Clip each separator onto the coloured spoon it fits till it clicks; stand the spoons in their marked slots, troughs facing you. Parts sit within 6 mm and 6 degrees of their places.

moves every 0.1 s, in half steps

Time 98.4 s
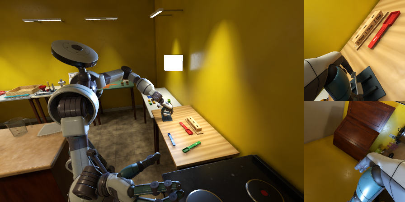C525 R504589318593485533529478407119t521486652i530630654m506630655e398697373 L530693579493597524401496488045t522487653i521399655m509444578e424587624

L496500505464488486500
L495500506464488486500e448512523
L495500506465488485500e449512521
L496502505464488486500
L496504505464488486500
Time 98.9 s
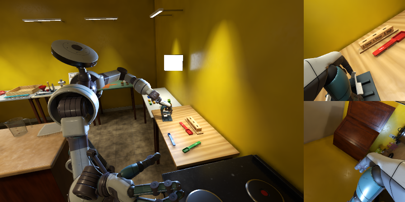C525 R504590318593485533529478407119t521486652i530630654m506630655e398698373 L530694579504600493402502478045t522487653i521399655m509444578e412591629

L498502505464486486500
L494504504464486486500
L494502504464488486500
L494502504465488485500
L496504505467488485500t499491499i502508499
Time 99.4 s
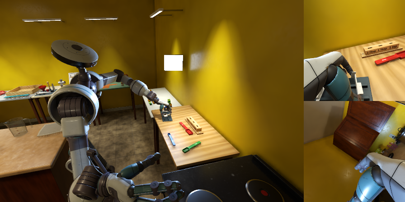C525 R504589318593485533529478407119t521486652i530630654m506630655e398698373 L529694579518592465406505466045t522487653i521399655m509444578e401596633

L494506504466488487500
L496508505470490489500
L497514503479492493500
L497520501489496495500
L498516499495498498500
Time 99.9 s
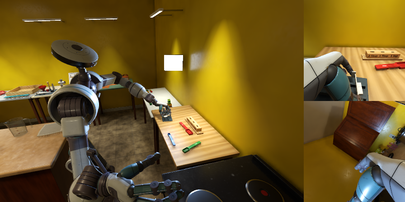C525 R504589318593485533529478407119t521486652i530630654m506630655e398698373 L528697579526583450409504459045t521486653i522399654m509444578e394602633

hold
hold
Lt501491500i500508500
hold
L500504500
L501510498502498501500
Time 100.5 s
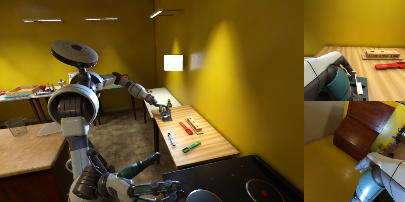C525 R504589318593485533529478407119t521486652i530630654m506630655e398698373 L528697579526582450409504458044t521486653i521398655m509444578e394604633

L501516498
L501514498502498501500
L500510500t500496500i500505500
L498504499502500501500t499500500i500500501
Lt500501500i500499500
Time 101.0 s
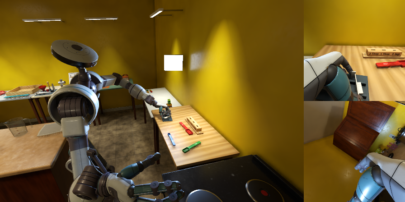C525 R504589318593485533529478407119t521486652i530630654m506630655e398698373 L528700579526583451410504457045t521486653i521397655m509444578e395605633

hold
L500502500t500501500i500500499
Lt499502500i500499500
Lt499506500i500495500m500500501
Lt500508500i500492500m500501506
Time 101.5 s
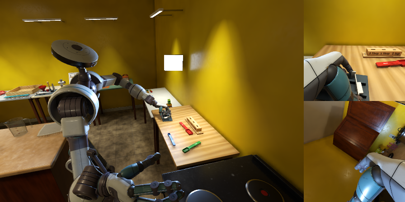C525 R504590318593485533529478407119t521486652i530630654m506630655e398698373 L528700578526584452410504458050t521489653i521395655m509444579e395605633

Lt500508500i500492500m500502509
Lt501505500m500502509
Lm500500507
Lm500499505
Lm500499504
